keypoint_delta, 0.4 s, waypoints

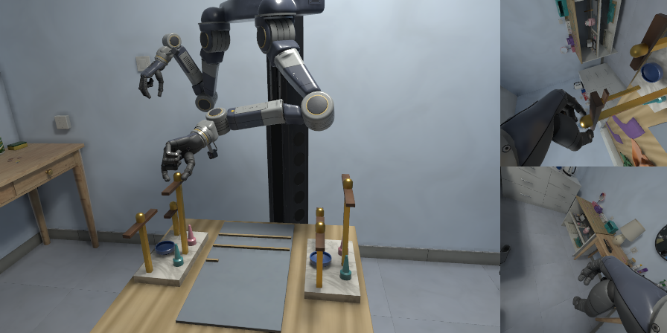R -419 211 1530, 0 100 0, -84 0 -54, 30, tips 15 24 125, 24 70 126, 7 69 125, -10 40 66, -21 39 59. L -218 347 897, 2 44 -90, 100 0 3, 16, tips 15 -25 124, 15 -69 125, 6 -43 74, -10 -40 66, -21 -39 60. Base. Camera 605, -2 34 94, 100 5 0

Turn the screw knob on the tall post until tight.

R500500500497500498504500502i500500500m500500500r500500500l499500500 L501500512506499500497499499t500500500i500500500m500500500r500500500l500500500 B500500500
